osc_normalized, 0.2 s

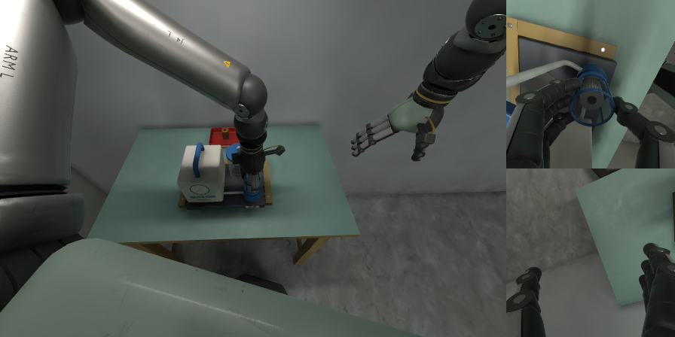R 534 -237 259, 0 0 -100, 0 100 0, 126, tips 0 -75 145, 23 74 147, 0 74 147, -23 74 147. L 447 106 119, 0 0 -100, -90 -43 0, 48, tips 0 35 144, 23 -21 146, 0 -31 146, -23 -21 146. Base. Camera 127 18 618, 58 15 -80, 25 -97 0

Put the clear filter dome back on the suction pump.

[0.000, 0.000, 0.000, 0.000, 0.000, 0.000, -1.00, 0.000, 0.000, 0.000, 0.000, 0.000, 0.000, 0.000, 0.000, 0.000, 0.000, 0.000, 0.000, 0.001, -0.001, -0.003, -0.003, -0.004, -0.103, 0.48, 0.000, 0.000, 0.000, 0.000, 0.000, 0.000, 0.000, 0.000, 0.000, 0.000, 0.000, 0.000, 0.000, 0.000, 0.000]
